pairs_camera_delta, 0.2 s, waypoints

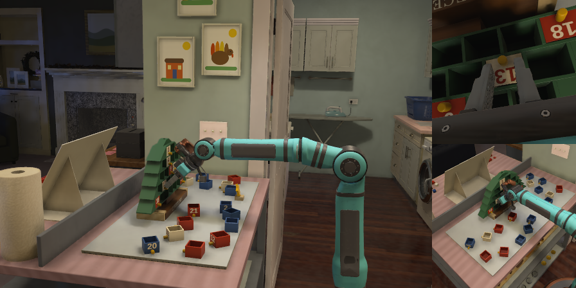R -195 166 1737, -70 66 29, -22 18 -96, 26. Base. Camera 638, 2 -98 -19

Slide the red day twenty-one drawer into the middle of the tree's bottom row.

position x=+30 y=+8 z=-9 rotation rx=-0.2 ry=+9.8 rz=+1.9 grip=+23 | base forward=+0 left=+0 turn_left=+0.0
